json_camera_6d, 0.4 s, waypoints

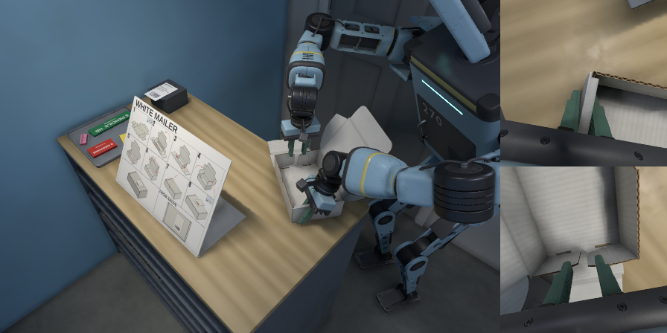R 156 -50 1124, 1 70 72, -98 15 -13, 33. L 153 150 1004, -39 74 55, -18 -65 74, 12. Base. Camera 836, -2 -71 -71
{"right": {"position": [0.156, -0.050, 1.124], "rotation": [0.199, 0.700, -0.686, -0.980, 0.147, -0.134], "gripper": 0.033}, "left": {"position": [0.153, 0.150, 1.004], "rotation": [-0.902, -0.195, -0.386, -0.177, -0.648, 0.741], "gripper": 0.012}, "base": [0.000, 0.000, 0.000]}

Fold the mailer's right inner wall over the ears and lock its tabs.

{"right": {"position": [0.155, -0.048, 1.125], "rotation": [0.201, 0.699, -0.687, -0.980, 0.150, -0.133], "gripper": 0.034}, "left": {"position": [0.152, 0.149, 1.004], "rotation": [-0.896, -0.207, -0.392, -0.179, -0.640, 0.747], "gripper": 0.026}, "base": [0.000, 0.000, 0.000]}
